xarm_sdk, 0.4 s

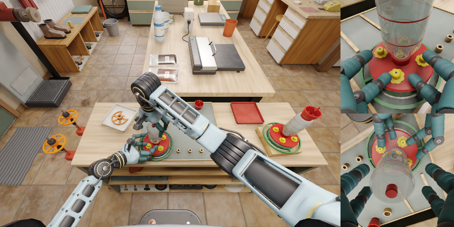R 448 72 169, 0 0 -100, 45 89 0, 74, tips 19 -45 131, 19 46 131, -19 45 131, -19 -46 131. L 419 101 72, 64 -62 -45, -70 -71 -1, 66, tips 19 42 131, 19 -41 131, -19 -16 130, -19 24 129. Base. Head 0 53. Camera 125 2 685, 61 0 -80, 0 -100 0
right.set_servo_cartesian([448.4, 71.6, 169.0, 179.9, -0.1, 153.1])
right.set_gripper_position(566)
right.move_thumb(18.7, -44.9, 130.6)
right.move_index(18.6, 45.8, 130.7)
right.move_middle(-18.6, 45.3, 130.6)
right.move_ring(-18.6, -45.7, 131.0)
left.set_servo_cartesian([418.8, 100.8, 71.8, -178.6, -63.4, -45.8])
left.set_gripper_position(505)
left.move_thumb(18.6, 41.5, 131.3)
left.move_index(18.6, -41.0, 131.2)
left.move_middle(-18.6, -16.0, 130.5)
left.move_ring(-18.6, 23.9, 129.1)
base.move(0.0, 0.0, 0.0)
head.move(-0.1, 52.7)

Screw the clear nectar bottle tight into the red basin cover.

right.set_servo_cartesian([448.5, 71.6, 168.9, 179.9, -0.1, 153.2])
right.set_gripper_position(549)
right.move_thumb(18.6, -45.0, 130.7)
right.move_index(18.6, 44.5, 130.7)
right.move_middle(-18.6, 44.6, 130.7)
right.move_ring(-18.6, -44.8, 131.1)
left.set_servo_cartesian([416.8, 98.9, 66.1, -179.8, -63.0, -44.9])
left.set_gripper_position(508)
left.move_thumb(18.6, 41.7, 131.3)
left.move_index(18.6, -41.3, 131.2)
left.move_middle(-18.6, -30.3, 132.2)
left.move_ring(-18.6, 14.5, 131.9)
base.move(-0.2, -0.1, 0.0)
